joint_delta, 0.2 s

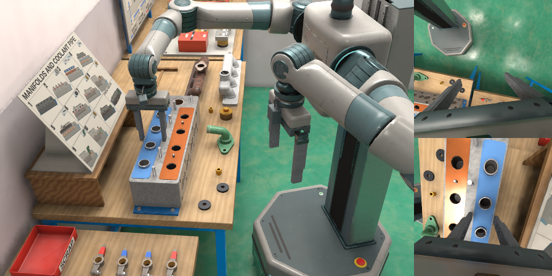R joints 96 12 -97 79 -84 85 -6, 660 2 124, 0 0 -100, 96 -29 0, 64. L joints 128 79 -96 134 -63 107 -118, 354 401 289, 0 0 -100, -7 100 0, 128. Torso joints 617. Base. Camera 659 1167 970, -12 -79 -60, -98 18 -4

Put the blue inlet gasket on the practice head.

R517508509511513516503506 L500500500501501500501500 B500500500
